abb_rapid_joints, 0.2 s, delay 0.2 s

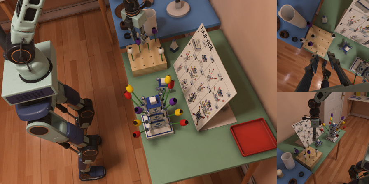R joints -5 30 6 106 1 42 -32, 508 105 197, 3 8 -100, 66 -75 -4, 38. Torso joints 411. Base. Camera 437 -905 1212, 1 57 -82, 97 -20 -13
MoveAbsJ [-4.9,30.3,6.4,105.8,1.4,41.7,-32.0], vmax, fine, tool0;
g_MoveTo 38.2;
Set_torso [411.4];
Set_base [0.0,0.0,0.0];

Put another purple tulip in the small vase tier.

MoveAbsJ [-16.4,37.9,5.0,100.9,-3.2,40.3,-22.2], vmax, fine, tool0;
